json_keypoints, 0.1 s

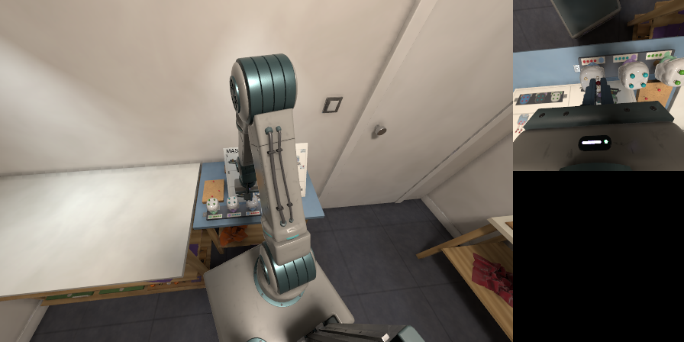R 389 -43 141, 0 0 -100, 36 93 0, 7. Camera -6 116 816, 59 -29 -75, -44 -90 0
{"arm": {"points": [389.3, -43.0, 261.2, 384.3, -55.4, 141.2, 394.0, -29.8, 141.2]}}

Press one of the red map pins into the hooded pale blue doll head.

{"arm": {"points": [388.1, -43.4, 250.1, 384.2, -52.5, 130.1, 391.5, -33.4, 130.1]}}
